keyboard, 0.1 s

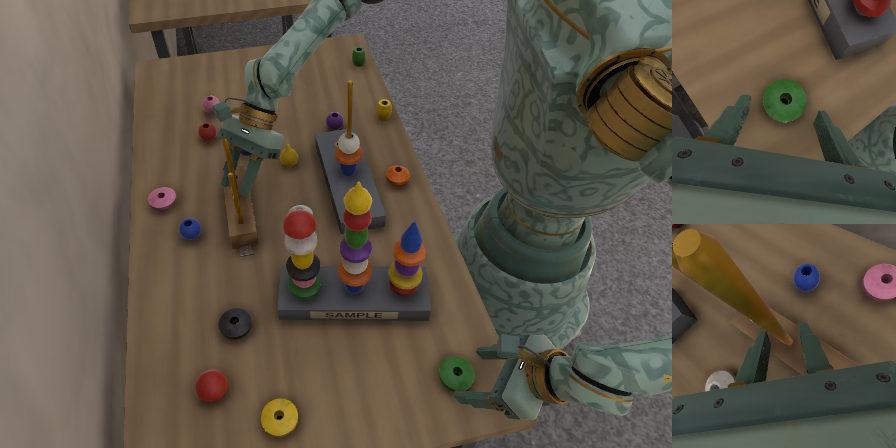R -193 747 694, -34 77 -55, -84 1 54, 34. L 212 784 330, -53 77 34, 54 0 84, 74. Base. Camera 826, 0 78 62, 100 0 0

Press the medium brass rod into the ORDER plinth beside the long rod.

R> s1
